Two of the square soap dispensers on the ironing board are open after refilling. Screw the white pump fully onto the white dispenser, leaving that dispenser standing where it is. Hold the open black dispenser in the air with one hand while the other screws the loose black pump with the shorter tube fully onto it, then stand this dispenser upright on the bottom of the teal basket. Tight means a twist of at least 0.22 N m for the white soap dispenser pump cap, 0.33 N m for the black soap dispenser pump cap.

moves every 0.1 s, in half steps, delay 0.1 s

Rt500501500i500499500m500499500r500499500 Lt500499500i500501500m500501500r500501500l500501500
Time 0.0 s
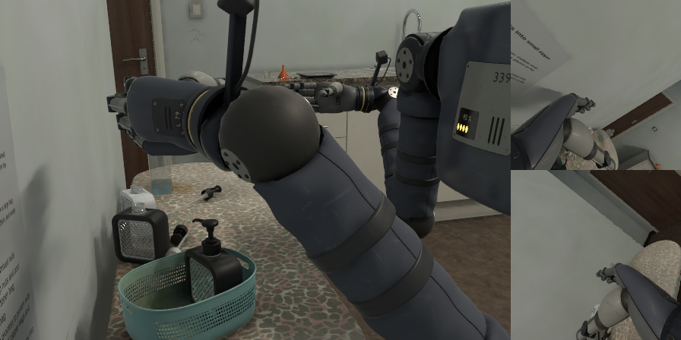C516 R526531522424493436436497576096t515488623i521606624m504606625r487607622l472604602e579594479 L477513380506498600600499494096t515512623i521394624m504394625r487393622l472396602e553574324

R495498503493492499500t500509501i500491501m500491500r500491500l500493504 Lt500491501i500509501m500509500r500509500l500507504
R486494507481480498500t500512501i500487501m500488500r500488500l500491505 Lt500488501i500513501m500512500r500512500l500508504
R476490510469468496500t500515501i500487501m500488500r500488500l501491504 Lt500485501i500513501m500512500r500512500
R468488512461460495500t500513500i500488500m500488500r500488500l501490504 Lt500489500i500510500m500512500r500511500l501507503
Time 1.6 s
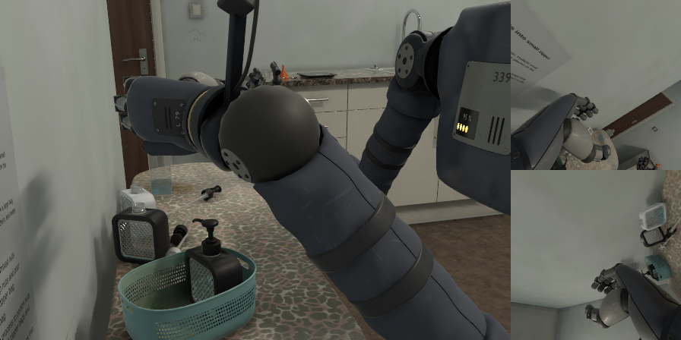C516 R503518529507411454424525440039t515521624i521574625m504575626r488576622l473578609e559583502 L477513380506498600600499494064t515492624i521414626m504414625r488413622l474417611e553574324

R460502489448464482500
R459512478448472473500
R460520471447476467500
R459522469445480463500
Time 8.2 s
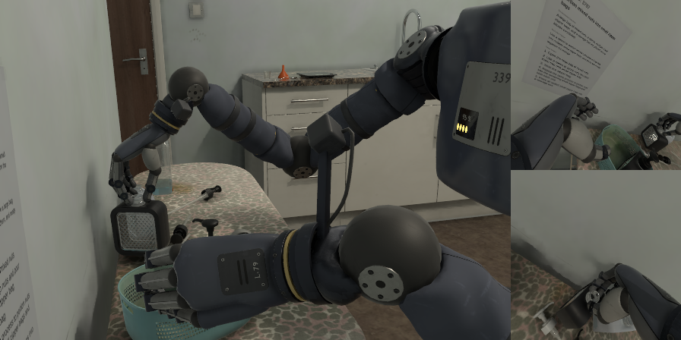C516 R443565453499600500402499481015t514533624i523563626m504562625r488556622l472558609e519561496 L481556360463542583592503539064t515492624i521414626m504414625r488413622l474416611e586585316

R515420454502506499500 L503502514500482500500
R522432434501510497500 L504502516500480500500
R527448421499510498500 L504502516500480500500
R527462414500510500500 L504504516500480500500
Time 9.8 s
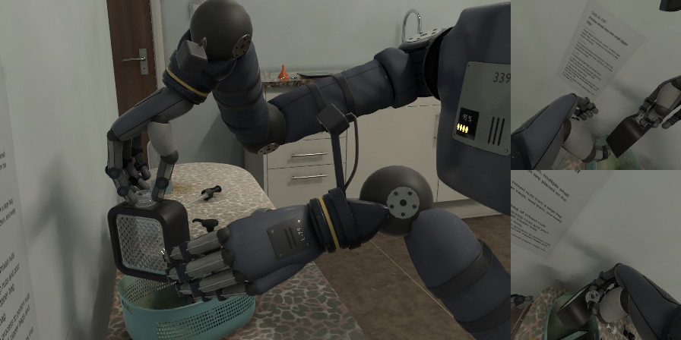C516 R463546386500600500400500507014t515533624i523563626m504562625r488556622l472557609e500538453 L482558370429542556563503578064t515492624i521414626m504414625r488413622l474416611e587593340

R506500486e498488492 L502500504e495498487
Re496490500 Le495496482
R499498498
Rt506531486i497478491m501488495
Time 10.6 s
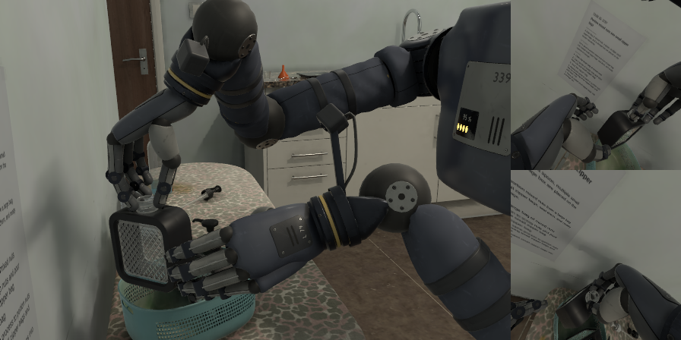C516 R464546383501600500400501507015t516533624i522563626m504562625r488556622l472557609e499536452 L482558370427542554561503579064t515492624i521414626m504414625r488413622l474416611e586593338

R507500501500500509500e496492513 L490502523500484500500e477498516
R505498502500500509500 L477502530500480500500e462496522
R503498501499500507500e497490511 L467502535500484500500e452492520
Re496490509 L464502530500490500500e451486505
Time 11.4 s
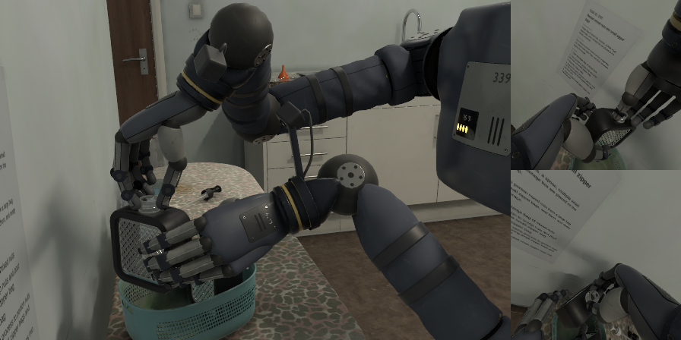C516 R465546383494600500400494507015t516533624i522563626m504561625r488556622l472557609e498534454 L471559379420542543549503587064t515492624i521414626m504414625r488413622l474416611e571589340

L497500504e487492484
hold
hold
hold
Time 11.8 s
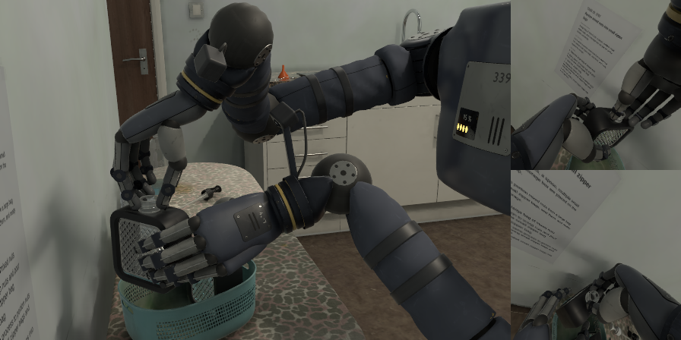C516 R465546383494600500400494507015t516533624i522563626m504561625r488556622l472557609e499534454 L470559380420542543549503587064t515492624i521414626m504414625r488413622l474416611e569588337

Lt500495500i500504500m500505500r500505500l499498499
L500500500l499498499
Rt503531486i498477491 Lt500495500i500504500m500505500r500505500l499498499
Lt500496500i500505500m500505500r500505500l499497498
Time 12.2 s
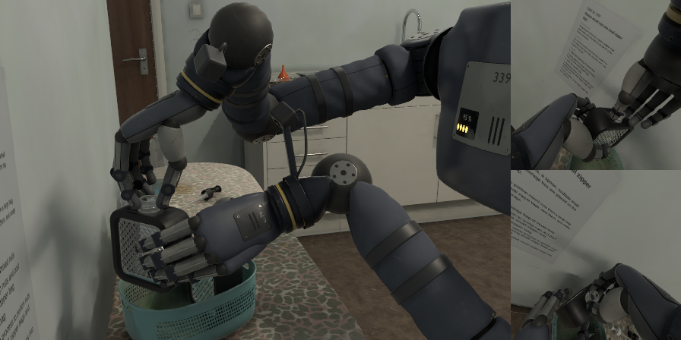C516 R465546383494600500400494507015t516533624i522563626m504561625r488556622l472557609e499534454 L470559380421542543549503587056t515488624i521417626m504418625r488418622l474417611e569588337

Lt500496500m500505500r500505500l499497498
Lt499496500i500505500m500505500r500505500l499495498
Lt499496500i500505500m500505500r500505500l499492498
Lt500496500i500506500m500505500r500505500
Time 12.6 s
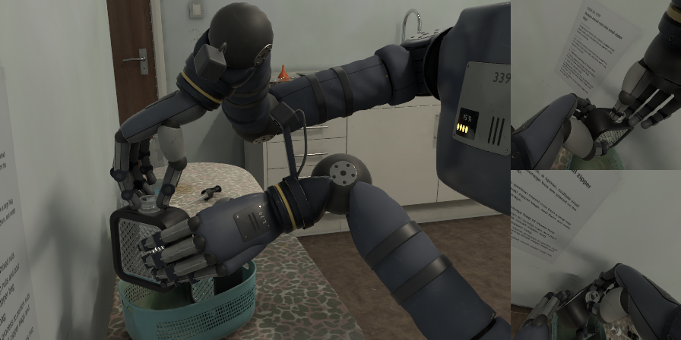C516 R465546383494600500400494507015t516533624i522563626m504562625r488556622l472557609e499534454 L470559380421542543549503587045t515484624i521423626m504424625r488424622l473417611e569588337

Lt500496500i500506500m500505500r500505500
Lt500496500i500506500m500505500r500505500
Lt500499500i500502500m500501500r500506500
Lt501486497i500507498m500503499
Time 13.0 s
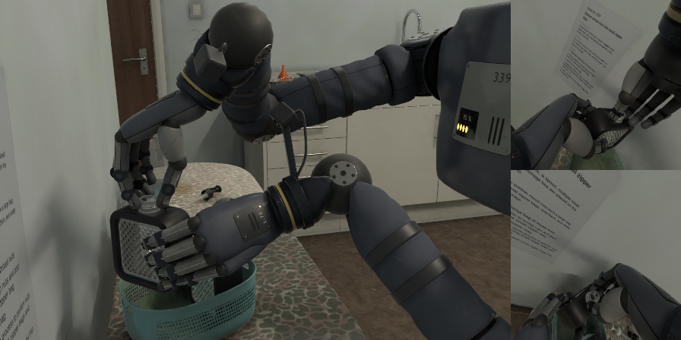C516 R465546383494600500400494507015t515533624i522563626m504562625r488556622l472557609e499534454 L470559380421542543549503587038t515482625i521429626m504429626r488430622l472410609e569588337

Lt502472492i500513496m500506497r500503499l500501500
Lt503463488i499518495m500509497r500505498
Lt503465488l500502501
Lt503465488i499519495m500510497l500502501
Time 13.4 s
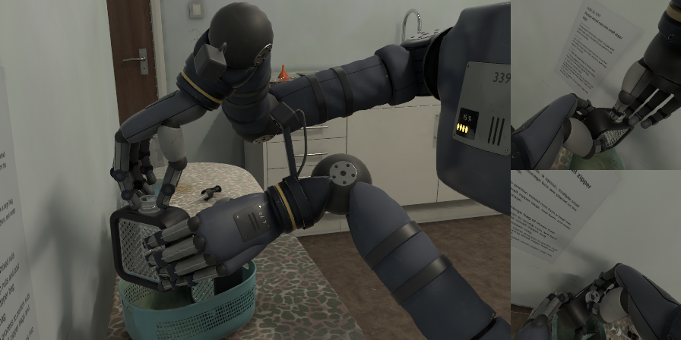C516 R465546383494600500400494507015t515533624i522563626m504562625r488556622l472557609e498534454 L470559380421542544549503587035t515479624i521430625m504430625r487431622l473411609e569588337

Lr501505499
Ll501500500
Li500519494l500499500
R501500502t502516495i499488496m500494497
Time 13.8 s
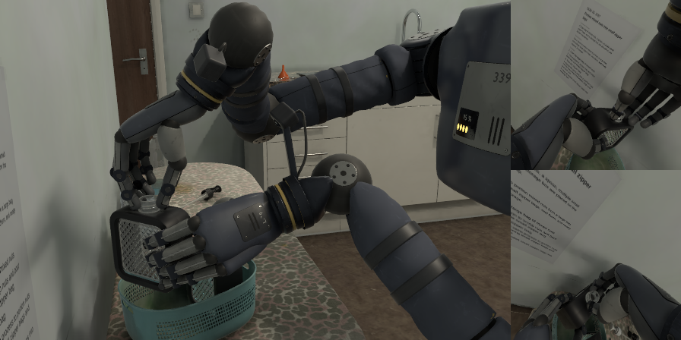C516 R465546383494600500400494507015t515533624i522563626m504562626r488556622l472557609e499534454 L470559380421542544549504587035t515479624i520430625m504430625r488431622l473412610e569588337

Rt499500500i500499500m500499500
Rt500499500i500501500m500501500r500502500l500502500
Rt500498500i500503500m500503500r500503500l500503500
Rt500497500i500503500m500504500r500505500l500505500
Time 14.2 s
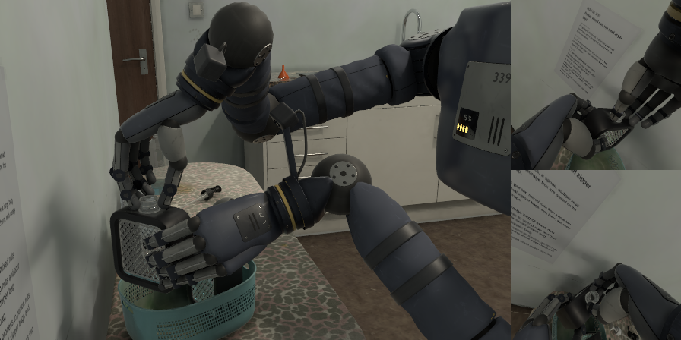C516 R465546383494600500400494507020t515530624i522566626m504564626r488558622l472559609e498534455 L470559380421542543549503587035t515479624i521430625m504430625r488431622l473412610e569588337

Rt500492500i500507500m500507500r500512500l501509500
Rt500486500i499510499m500510500r500516500l500513501 L500498500
Rt500486499i499507499l500511500
Rt500489500i499503500l500509500
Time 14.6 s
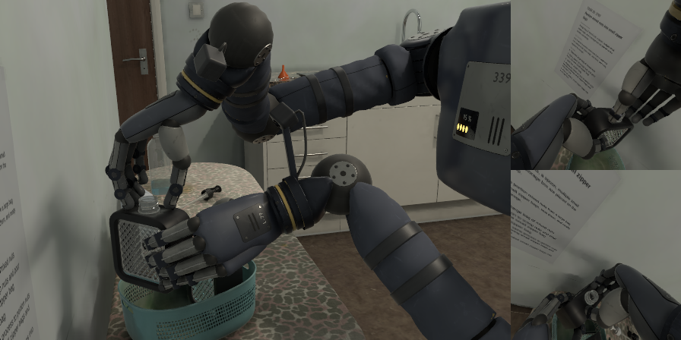C516 R465546383494600500400494507044t515516624i521575625m504575626r488574622l472574610e498534455 L470559380421542543549503587035t516479624i521429625m504430625r488431622l473412610e569588337

Rl500505499
R501488506497500506500t500502501i500499500e496488513
R499466521492500515500t500505500e489464540 Lt501465488
R497466547491500518500t500505500e489460571
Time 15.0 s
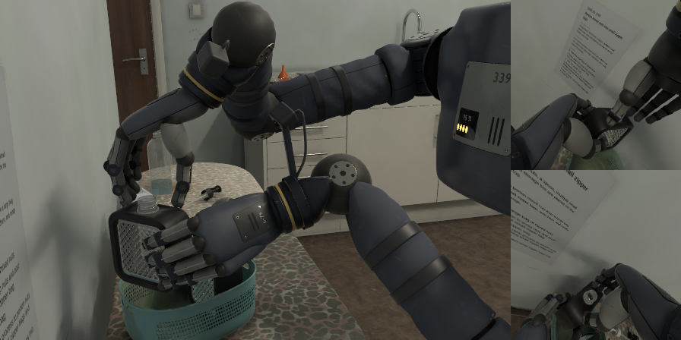C516 R465542386486599496401487508043t515517624i521575625m504575626r488575622l472577609e497530459 L470559380421542544549503587035t516479624i521429625m504430625r488431622l473412610e569588337

R492488576491500518500e500486595
R491506595492500515500e511510609
R489516600493500513500
R488516599493500513500 L502498499500504500500e497494481
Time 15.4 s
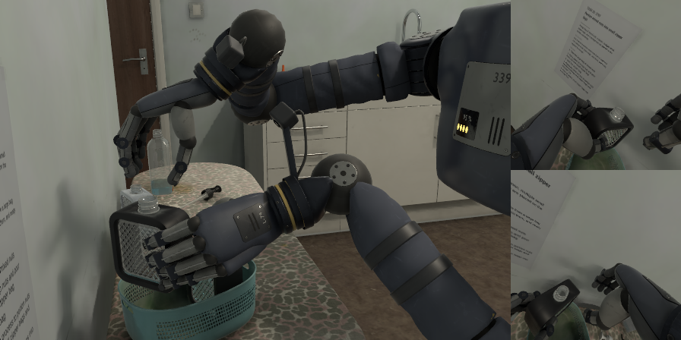C516 R462543403476597491403477509042t515518624i521575625m504575626r488575622l472577609e499531481 L470559380421542544549503587035t515479624i521429625m504430625r488431622l473412610e569588337

R488518599494500514500 L503500494500512500500e499488460
R490526593498502505500 L504500491498520501500
R493546582505502488500 L505502488498526501500
R492564572512502476500 L505502488498528501500
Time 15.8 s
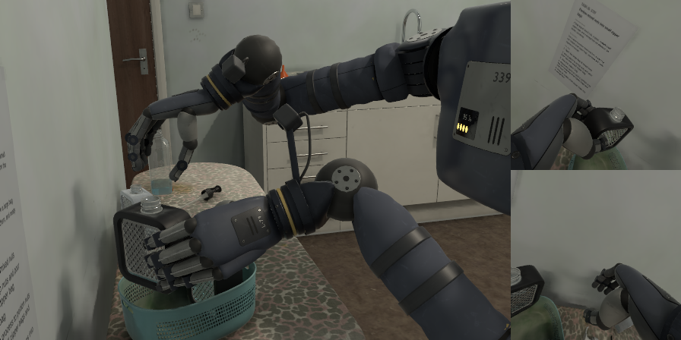C516 R460549423474596490404475510042t515518624i521575625m504575626r488575622l472577609e508534502 L471559379427543553561504579035t515479624i521429625m504430625r488431622l473412610e571585327

R491572565517504468500 L507502487497530499500
R494574562518504466500e515500524 L506500486500530500500e511470429
R496572561517504467500e513498520 L505498488500528500500e510466432
R496564554516502469500 L504500491498524501500e507468444
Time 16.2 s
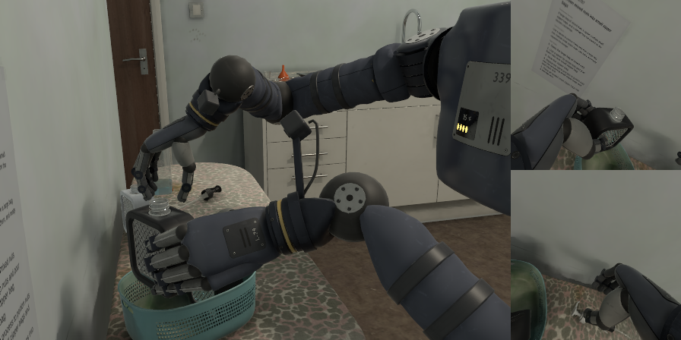C516 R459565438498600503401498510042t515518624i521575625m504575626r488575622l472577609e512535508 L473559377440543568576505564035t515479624i521429625m503430625r488431622l473412610e573580313

R496556545514502475500 L505500493498520501500e506474454
R498542535510502481500 L503500492500516500500e505480466
R499528523507502487500 L501500493500512500500
R498516514505500493500 L503498496
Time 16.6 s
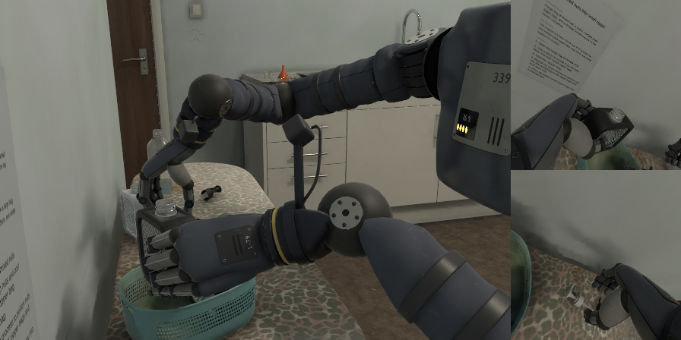C516 R459575446513599511401512512042t515518624i521575625m504575626r488575622l472577609e513536510 L474560376449544574584506554035t515479624i521429625m503430625r488431622l473412610e575575305

R499508507503500496500 L502498499500502500500t500465488m501510497
R500504504 L500500500500502500500
L500500500
R502500499500500500500
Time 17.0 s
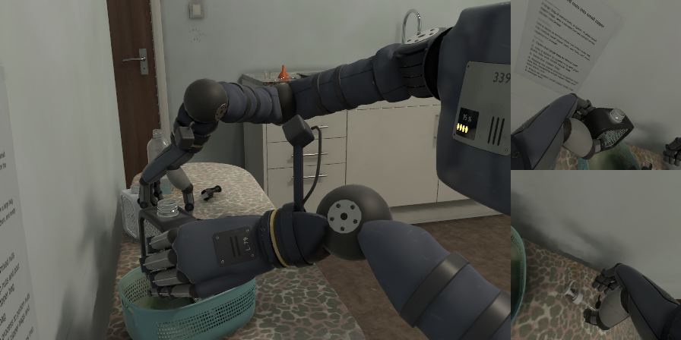C516 R459576447515598512402513512042t515518624i521575625m504575626r488575622l472577609e513536510 L474560376450544575585506553035t514479624i521429625m504430625r488430622l473412610e575574305

hold
hold
R499522503
R501548506
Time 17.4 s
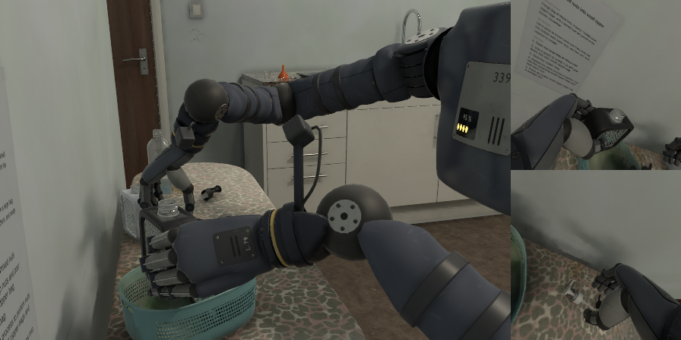C516 R459578447515598512402514512042t515518624i521575625m504575626r488575622l472577609e514537510 L474559376450544575585506553035t514479624i521429625m504430625r488430622l473412610e575574305

R502562508
R502562508
R500552504500500500500
R499540503
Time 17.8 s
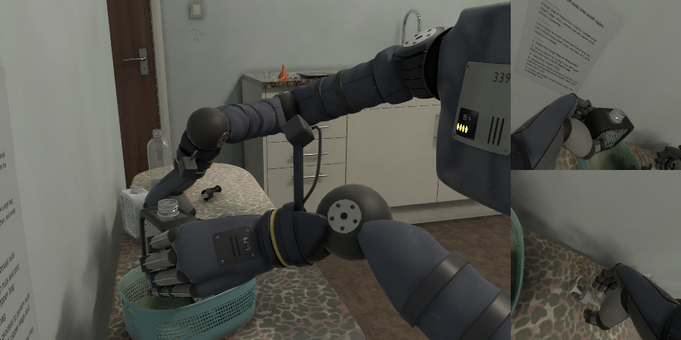C516 R459591449515598512402514512042t515518624i521575625m504575626r488575622l472577609e516542511 L474559376450544575585506553035t514479624i521430625m504430625r488430622l473412610e575574305

R500528500
R503520501
R500510500
hold
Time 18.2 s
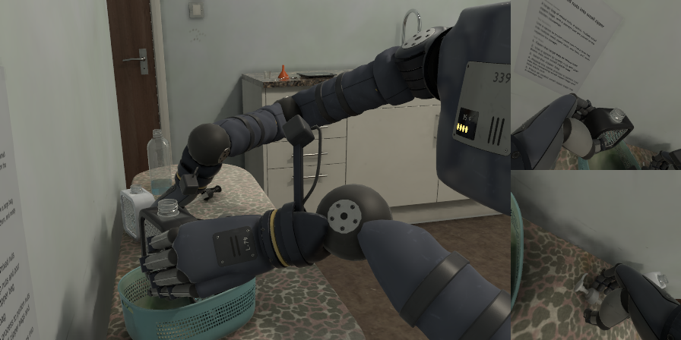C516 R459596449515598512402514512042t515518624i521575625m504575626r488575622l472577609e517544510 L474559376450544575585506553035t514479624i521429625m504430625r488430622l473412610e575574305

R500500500
hold
hold
Rt501514500i501493501
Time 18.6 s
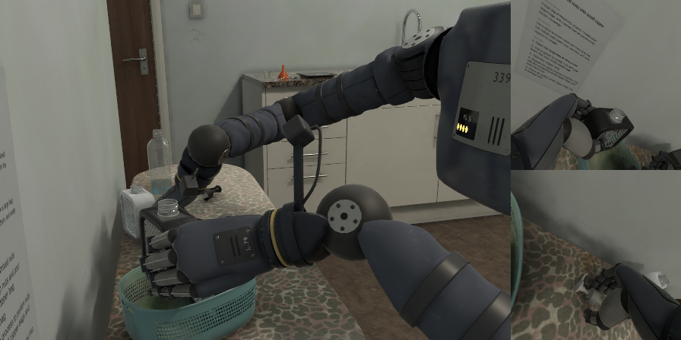C516 R459596449515598512402514512042t515518624i521575625m504575626r488575622l472577609e517544510 L474559376450544575585506553035t514479624i521429625m504430625r488430622l473412610e575574305

Ri501486497
Rt501511500i500486497
Rt501506500i500486496
Rt501512498i499486495
